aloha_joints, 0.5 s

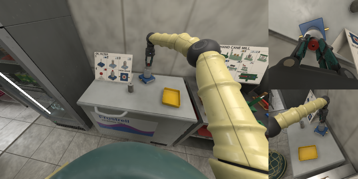R joints 108 -2 52 43 -49 -80 -158, 974 82 202, 0 -1 -100, -22 97 -1, 30. Torso joints 665. Camera 130 20 656, 69 17 -70, 24 -97 0
[1.890, -0.043, 0.913, 0.750, -0.860, -1.400, -2.749, 0.27, 0.665]

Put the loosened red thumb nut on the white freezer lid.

[1.895, -0.047, 0.910, 0.744, -0.861, -1.409, -2.751, 0.18, 0.665]
